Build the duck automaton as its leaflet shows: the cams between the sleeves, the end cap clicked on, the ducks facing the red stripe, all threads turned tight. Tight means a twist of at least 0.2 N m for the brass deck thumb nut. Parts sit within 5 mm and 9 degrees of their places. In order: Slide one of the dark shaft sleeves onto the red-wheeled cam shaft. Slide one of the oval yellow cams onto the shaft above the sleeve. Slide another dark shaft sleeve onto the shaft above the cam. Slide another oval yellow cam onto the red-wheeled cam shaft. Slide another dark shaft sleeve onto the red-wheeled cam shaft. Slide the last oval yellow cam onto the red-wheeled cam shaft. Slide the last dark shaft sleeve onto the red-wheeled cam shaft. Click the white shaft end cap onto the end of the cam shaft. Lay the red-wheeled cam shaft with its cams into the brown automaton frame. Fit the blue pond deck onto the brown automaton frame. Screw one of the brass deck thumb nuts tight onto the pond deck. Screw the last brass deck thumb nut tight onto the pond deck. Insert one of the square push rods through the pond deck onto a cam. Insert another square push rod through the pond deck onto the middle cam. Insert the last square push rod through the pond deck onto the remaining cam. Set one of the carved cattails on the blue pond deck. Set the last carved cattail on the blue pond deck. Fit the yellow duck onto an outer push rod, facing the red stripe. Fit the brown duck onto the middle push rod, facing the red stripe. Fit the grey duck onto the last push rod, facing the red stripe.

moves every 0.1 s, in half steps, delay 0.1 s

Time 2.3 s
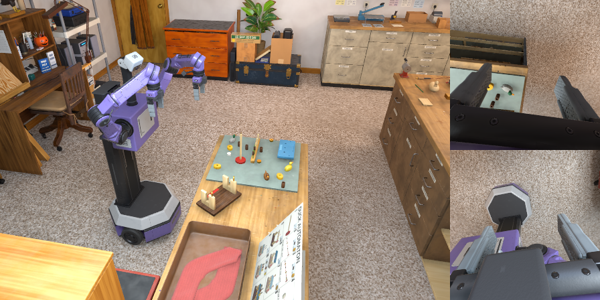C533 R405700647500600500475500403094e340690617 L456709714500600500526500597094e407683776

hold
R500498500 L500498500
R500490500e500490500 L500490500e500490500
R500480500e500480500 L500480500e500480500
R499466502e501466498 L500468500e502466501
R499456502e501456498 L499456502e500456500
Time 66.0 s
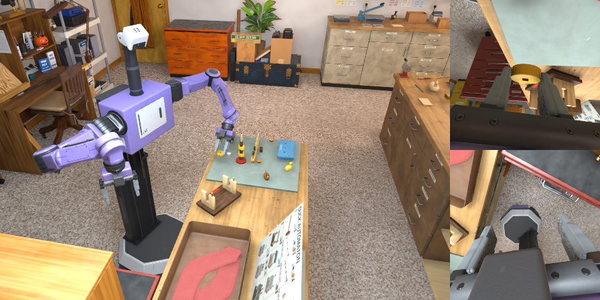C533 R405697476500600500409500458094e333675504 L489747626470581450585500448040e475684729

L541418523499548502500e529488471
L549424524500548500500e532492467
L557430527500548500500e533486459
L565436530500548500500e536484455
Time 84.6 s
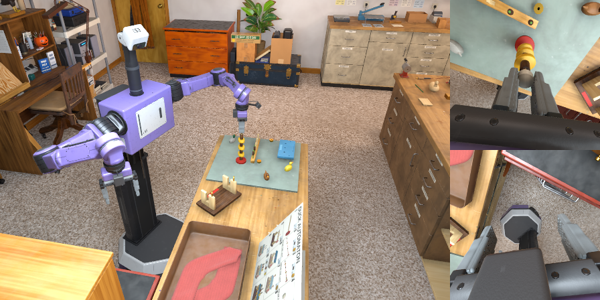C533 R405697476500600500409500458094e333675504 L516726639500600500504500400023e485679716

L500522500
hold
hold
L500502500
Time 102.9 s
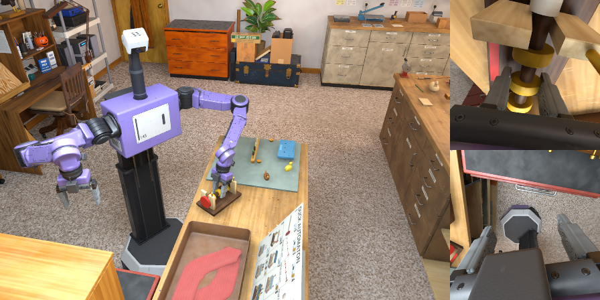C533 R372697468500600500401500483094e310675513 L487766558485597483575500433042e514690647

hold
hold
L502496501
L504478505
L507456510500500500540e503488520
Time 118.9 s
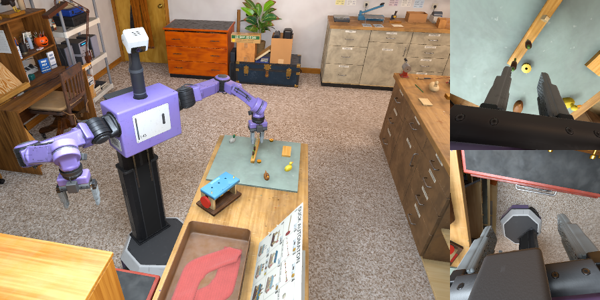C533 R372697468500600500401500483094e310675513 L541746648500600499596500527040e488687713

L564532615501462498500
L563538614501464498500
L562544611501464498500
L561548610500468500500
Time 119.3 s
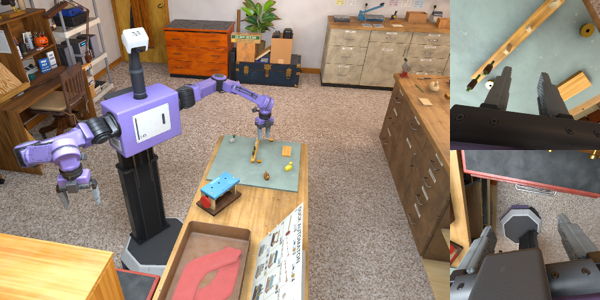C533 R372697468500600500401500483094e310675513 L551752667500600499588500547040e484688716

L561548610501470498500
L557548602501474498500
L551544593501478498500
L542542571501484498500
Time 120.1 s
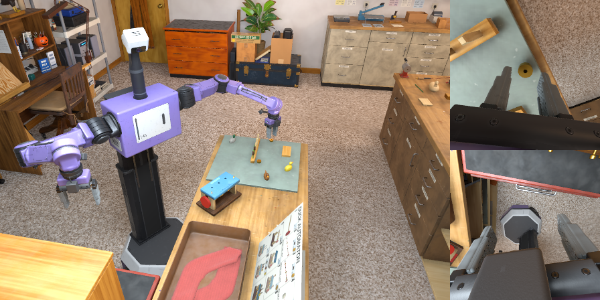C533 R373697468500600500401500483094e310675513 L565766692500600500576500565040e487688714

L500502500500500500500
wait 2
L500516497
L501532496
L500542497
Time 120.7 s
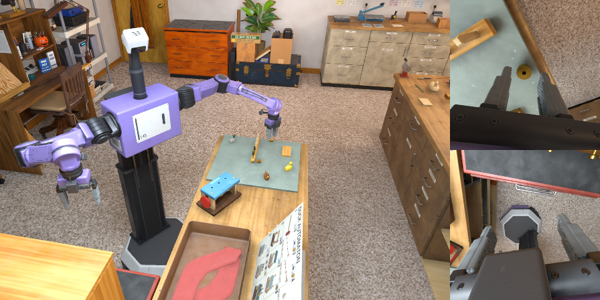C533 R372697468500600500401500483094e310675513 L565769691500600500576500564040e488688713

L501536498
L500522500
L500510500
hold
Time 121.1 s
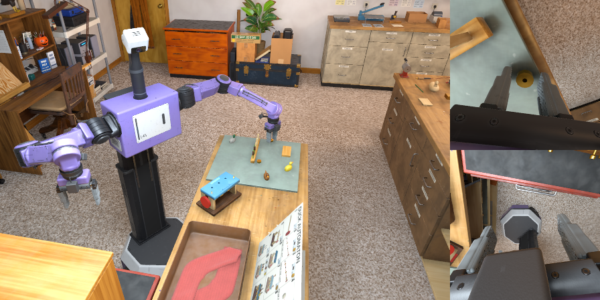C533 R373697468500600500401500483094e310675513 L565774691500600500576500564040e489688712

L500500500500500500460
L500500500
hold
hold
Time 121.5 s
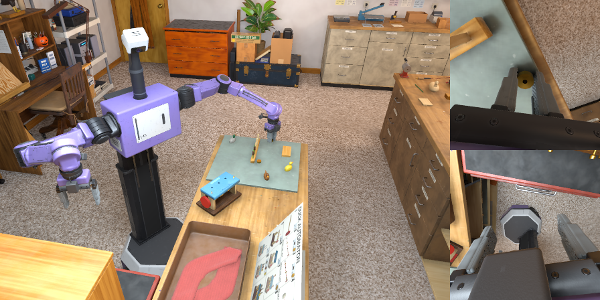C533 R372697468500600500401500483094e310675513 L565774691500600500576500564022e489688712

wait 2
L498480496
L494462488
L479450462500496500500
L462450434500492500500
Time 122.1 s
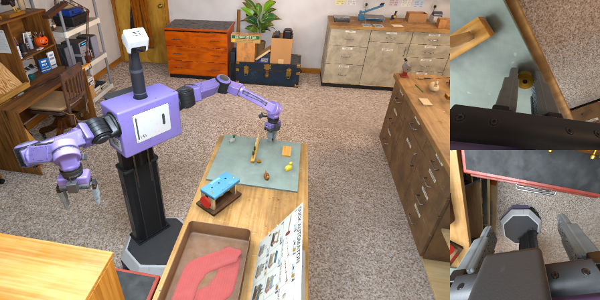C533 R373697468500600500401500483094e310675513 L564770690500600500576500565022e488688713

L449452407500486500500
L440452393500482500500
L437454386499480502500
L434454384500478503500
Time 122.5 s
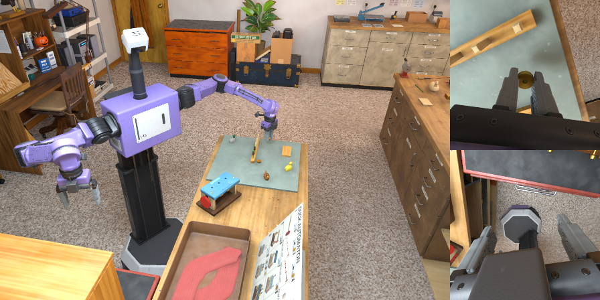C533 R372697468500600500401500483094e310675513 L556762675501600500571499571022e484688716

L434454384500478503500
L434454381499476502500
L434458381499474502500
L433462378499472502500
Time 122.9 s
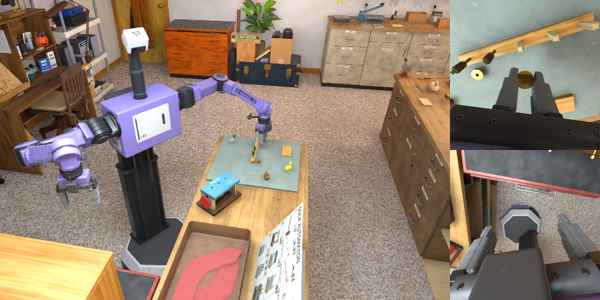C533 R372697468500600500401500483094e310675513 L545754656501600500561499579022e487687714

L432466380499472502500
L432472380499472502500
L433474378499470502500
L433478378500470500500
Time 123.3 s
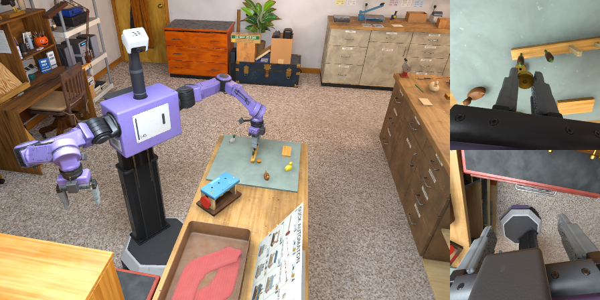C533 R372697468500600500401500483094e310675513 L534748635500600500547500588022e494685707

L432480377500468500500
L431480379499468502500
L431480379499468502500
L432480380499470502500
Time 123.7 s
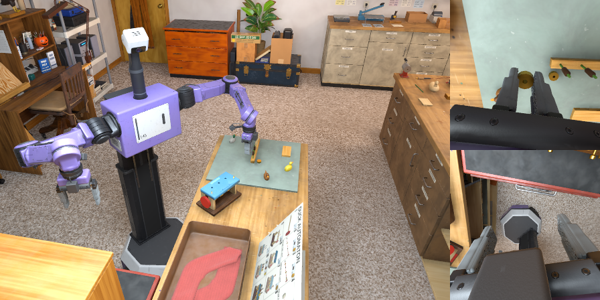C533 R372697468500600500401500483094e310675513 L522745615500600500530500595022e505683694

L433480378500470500500
L433480378498470499500e542478389
L432480377497470500500e534478383
L432480377497472500500e525476379
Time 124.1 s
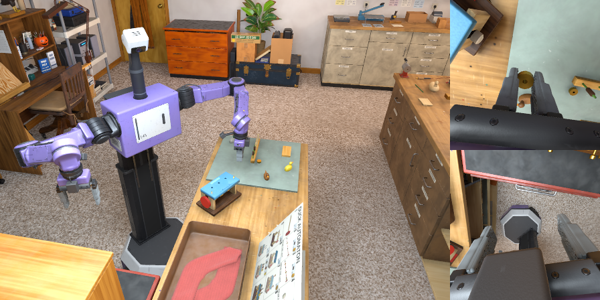C533 R372697468500600500401500483094e310675513 L511742594500600501513499599022e512679675

L432480377497472500500e516474375
L433480378500474500500e506474370
L433480378499474502500e496478370
L433480378497476500500e485476369
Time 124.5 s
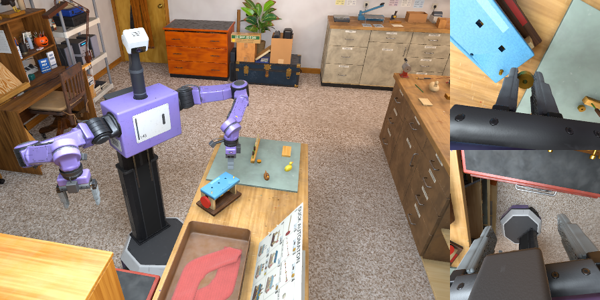C533 R372697468500600500401500483094e310675513 L499738574500600501497499600022e514674652

L434482381497478500500e476480375
L436484385497480500500e468482382
L445484397497484500500e464486394
L453488413497488500500e466492412
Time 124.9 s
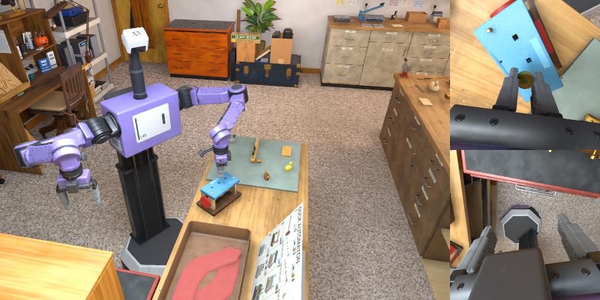C533 R372697468500600500401500483094e310675513 L488735554499600500484500599022e509671632

L466494432498492499500e470498433
L474500448498494499500
L484512468
L491522481499498502500
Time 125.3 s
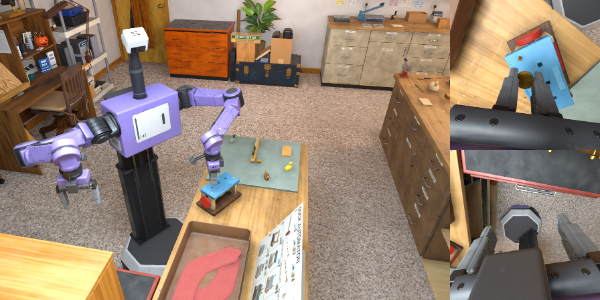C533 R372697468500600500401500483094e310675513 L481735542500600500479500598022e504670622

L498520493
hold
L502504501
hold
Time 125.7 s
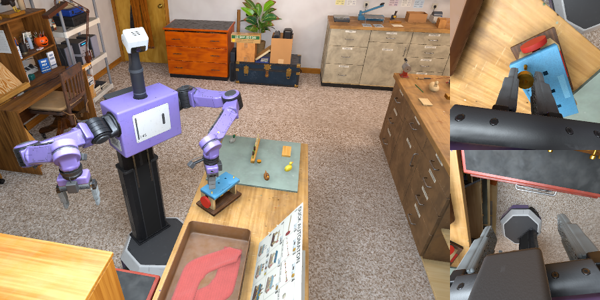C533 R372697468500600500401500483094e310675513 L481738540499600500478500598022e504672621

hold
hold
L500512500
L500524500
L499532502
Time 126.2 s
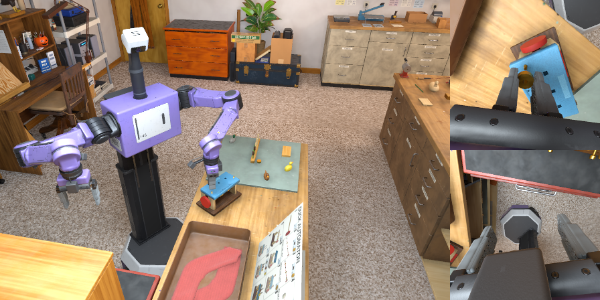C533 R372697468500600500401500483094e310675513 L481739541499600500478500598022e504672621

L499532502e503522500
L500530500
L500526500
L500522500
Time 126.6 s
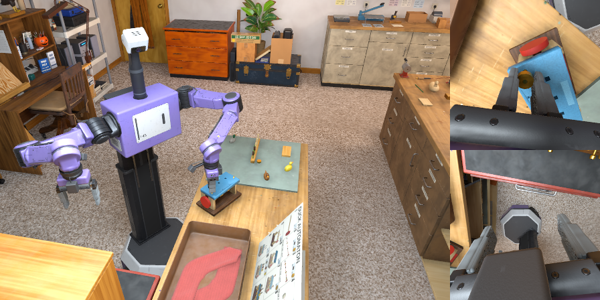C533 R372697468500600500401500483094e310675513 L480744541499600500478500598022e504676620

L500520500
hold
hold
hold
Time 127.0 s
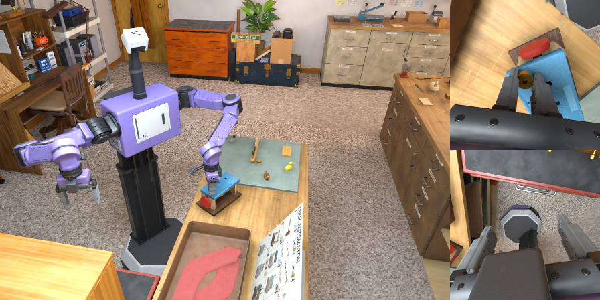C533 R372697468500600500401500483094e310675513 L481747541499600500478500598022e504677620

hold
L500502500498524499500
L500502500498552499500e503516502
L500502500498588499500
L500502500498614499500e505534504
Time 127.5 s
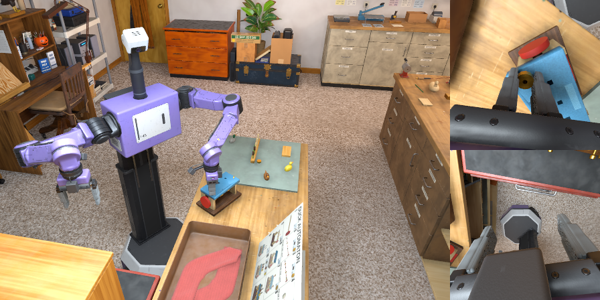C533 R372697468500600500401500483094e310675513 L481747541500600499495501600022e505678620

L500502500498630499500e504540501
L500502500498638499500
L500502500498640499500e502540504
L500502500498640499500
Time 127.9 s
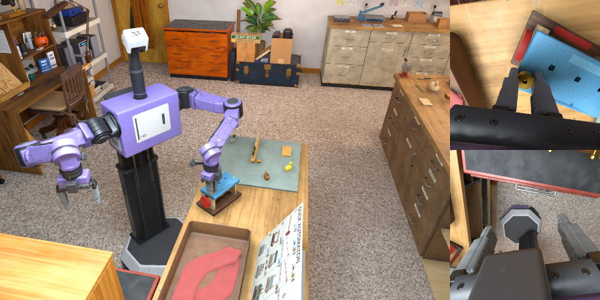C533 R372697468500600500401500483094e310675513 L481747541500600499564501577022e505684621

L500502500498640499500e501540506
L500502500500638500500
L500502500500640500500e498540503
L500502500498640499500
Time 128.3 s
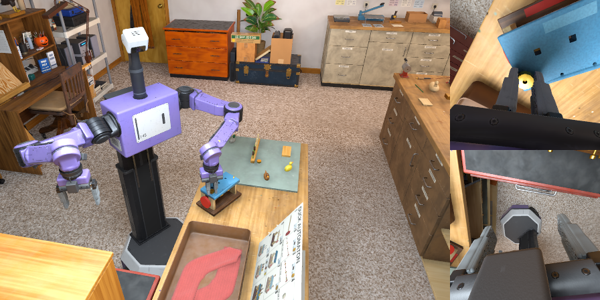C533 R372697468500600500401500483094e310675513 L481747541499600499600501508022e505690621

L500502500498640499500e496538502
L500502500498638499500e494538501
L500502500498638499500
L500502500498640499500e493534500
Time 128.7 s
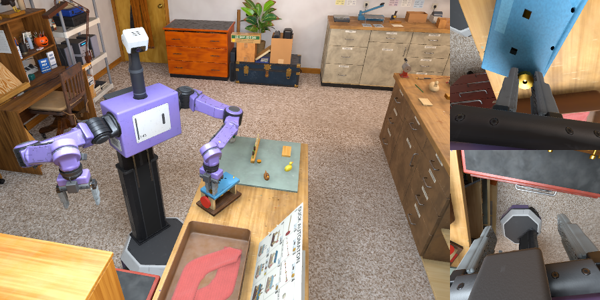C533 R372697468500600500401500483094e310675513 L480747541499600499575500433022e504696622

L500502500498640499500e491534498
L500502500498640499500
L500502500498640499500e490536500
L500502500498640499500
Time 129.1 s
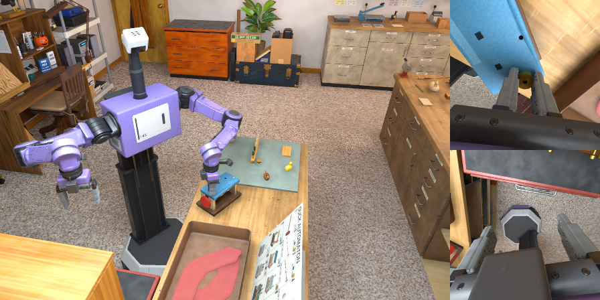C533 R372697468500600500401500483094e310675513 L480747541499600500503500400022e503701621

L500502500498640499500e487538498
L500500500497640500500
L500500500497638500500e486538499
L500500500497638500500
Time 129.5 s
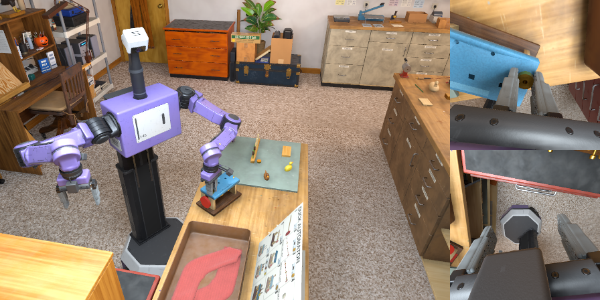C533 R372697468500600500401500483094e310675513 L480747541499600500430500429022e501706621

L500500500497638500500e482538497
L500500500497638500500
L500500500497638500500e481536499
L500500500497638500500
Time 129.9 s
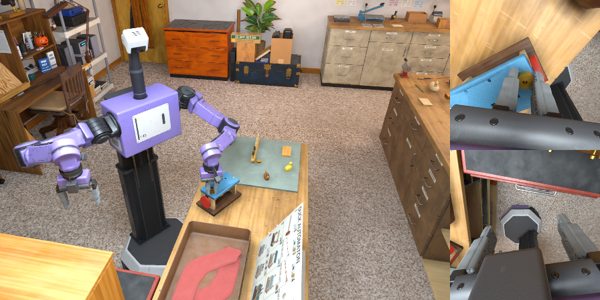C533 R372697468500600500401500483094e310675513 L481747541499600500400499501022e498711621

L500500500497638500500e478536496
L500500500497634500500
L500500500498618499500e478532496
L498500499498594499500e463546490
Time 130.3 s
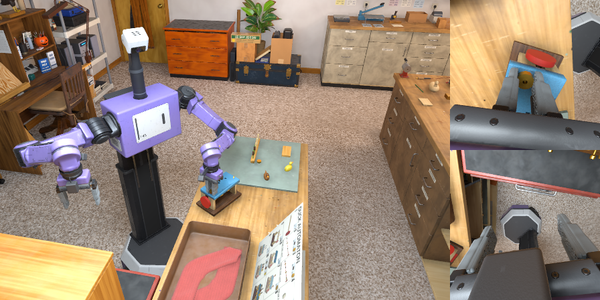C533 R372697468500600500401500483094e310675513 L481747541499600500431500572022e495717620

L500500500498560499500e460546490
hold
hold
hold
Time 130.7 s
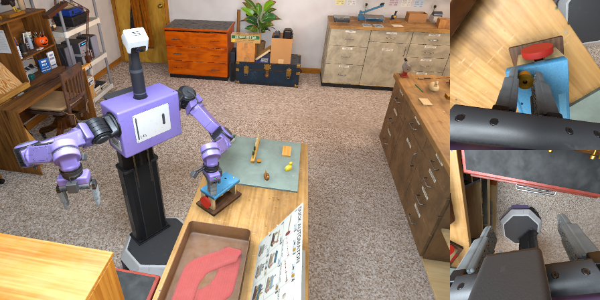C533 R372697468500600500401500483094e310675513 L481747541499600500459500591022e490722619

hold
L500500500500500500511
hold
L500500500500496500500
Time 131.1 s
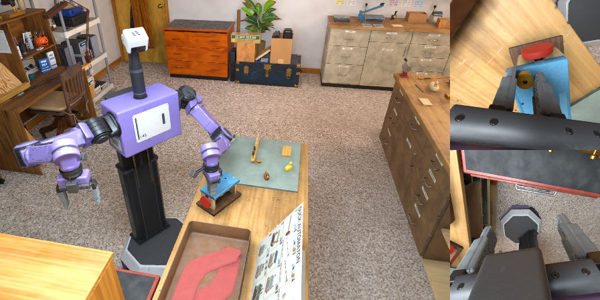C533 R372697468500600500401500483094e310675513 L481747541499600500460500592033e490722619

L498500499500476500500e516484505
L500500500500450500500e533464509
L502500501500416500500
L502500501500390500500
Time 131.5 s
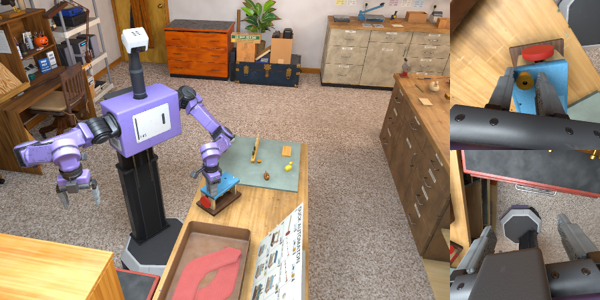C533 R372697468500600500401500483094e310675513 L480747541500600500445500583033e494718620

L502500501499374502500e525466506
L500500500500368503500
L500498500500368503500e516474505
L500498500502368501500
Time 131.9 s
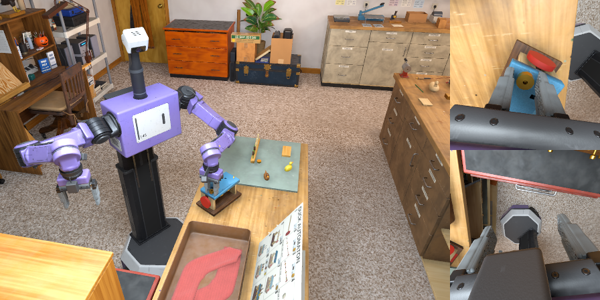C533 R372697468500600500401500483094e310675513 L480747541499600499403499526033e498711621

L500500500502368501500e513474502
L500500500500366500500
L500500500500366500500e512476504
L500498500502368501500
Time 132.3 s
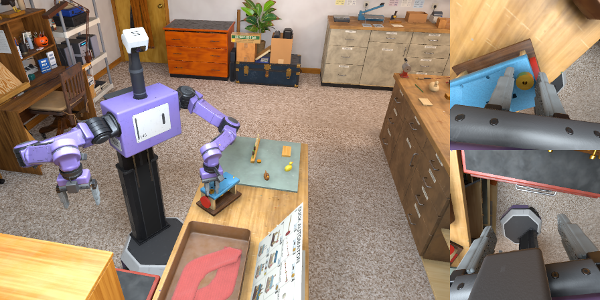C533 R372697468500600500401500483094e310675513 L480747540499600499413499451033e501706621

L500498500502368501500e510474503
L500500500502368501500
L499500502502366501500e509474502
L500500500502366501500
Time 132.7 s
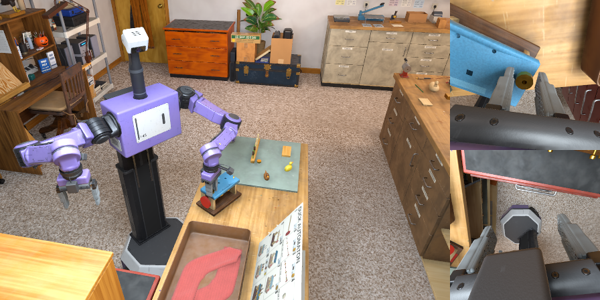C533 R372697468500600500401500483094e310675513 L480747540499600500482499402033e503701621

L502498501502366501500e507474500
L502500501500368500500
L502500501500368500500e508474503
L500500500500368500500
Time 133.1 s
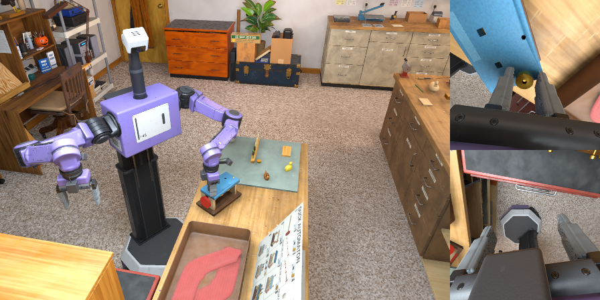C533 R372697468500600500401500483094e310675513 L481747541499600499548500412033e504696622

L500500500502368501500e504470498
L500498500500368503500
L500498500500366503500e504470501
L500500500502370501500
